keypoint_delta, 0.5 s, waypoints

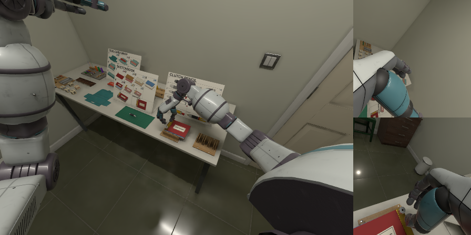R -56 623 578, 0 100 1, -98 0 -21, 20, tips 22 39 152, 33 78 154, 9 79 154. L -276 57 550, 59 30 75, 79 -4 -61, 119, tips 21 14 152, 30 -130 154, 6 -130 154. Base. Head -22 46. Camera 749, 0 72 69, 100 0 0

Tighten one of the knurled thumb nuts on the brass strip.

R487504499495500524507500472t500495501i500504501m500503501 L500500500499500500500500500 B500500500 E500500
